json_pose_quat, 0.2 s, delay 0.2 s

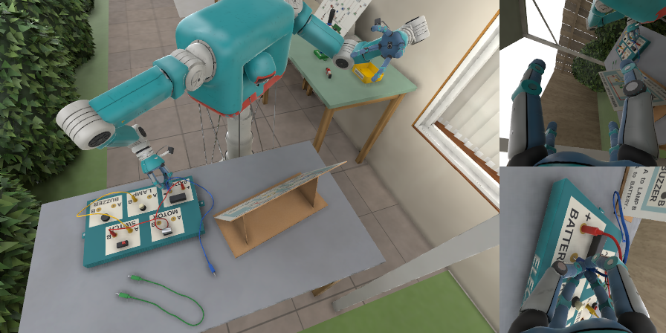R 26 -488 65, 69 -14 -71, 38 -77 51, 3, tips 0 -3 121, 13 0 121, 0 13 121, -6 0 123. L 454 89 491, -28 -96 -7, -86 28 -42, 126, tips 0 73 123, 73 0 123, 0 -73 123, -73 0 123. Base. Camera 568 -721 880, -34 49 -80, 80 59 3
{"right": {"position": [0.026, -0.488, 0.065], "rotation": [0.183, 0.881, 0.282, 0.332], "gripper": 0.003, "thumb": [0.000, -0.003, 0.121], "index": [0.013, 0.000, 0.121], "middle": [0.000, 0.013, 0.121], "ring": [-0.006, 0.000, 0.123]}, "left": {"position": [0.454, 0.089, 0.491], "rotation": [0.444, 0.303, -0.665, 0.518], "gripper": 0.126, "thumb": [0.000, 0.073, 0.123], "index": [0.073, 0.000, 0.123], "middle": [0.000, -0.073, 0.123], "ring": [-0.073, 0.000, 0.123]}, "base": [0.000, 0.000, 0.000]}

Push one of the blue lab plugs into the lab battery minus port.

{"right": {"position": [0.026, -0.488, 0.061], "gripper": 0.000, "thumb": [0.000, 0.016, 0.106], "index": [-0.015, 0.000, 0.100], "middle": [0.000, -0.016, 0.100], "ring": [0.027, 0.000, 0.093]}, "base": [0.000, 0.000, -0.001]}
